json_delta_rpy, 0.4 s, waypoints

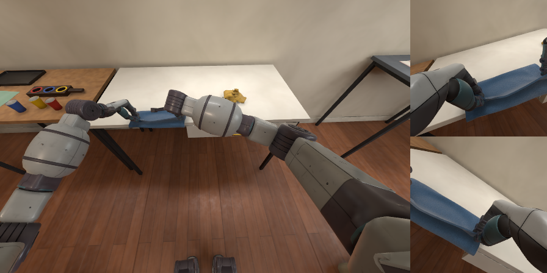R 771 111 182, 10 1 -99, 99 1 10, 0, tips 21 52 154, 32 65 156, 5 62 153. L 771 359 182, 10 -34 -93, -99 0 -11, 0, tips 22 -50 154, 31 -66 155, 8 -63 155. Base. Camera 192 -4 748, 60 -3 -80, -5 -100 0

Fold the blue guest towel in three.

{"right": {"position": {"x": -9.1, "y": 0.2, "z": 0.3}, "grip": 0.37, "thumb": {"thumb_x": 0.2, "thumb_y": -28.2, "thumb_z": -0.8}, "index": {"index_x": -2.1, "index_y": 25.9, "index_z": -1.7}, "middle": {"middle_x": 0.5, "middle_y": 27.9, "middle_z": 0.7}}, "left": {"position": {"x": -9.7, "y": 0.4, "z": 0.0}, "grip": 0.37, "thumb": {"thumb_x": -0.8, "thumb_y": 26.0, "thumb_z": -1.0}, "index": {"index_x": -1.4, "index_y": -26.0, "index_z": -0.9}, "middle": {"middle_x": -2.6, "middle_y": -26.6, "middle_z": -0.1}}, "base": {"forward": 0.0, "left": -0.1, "turn_left": 0.0}}
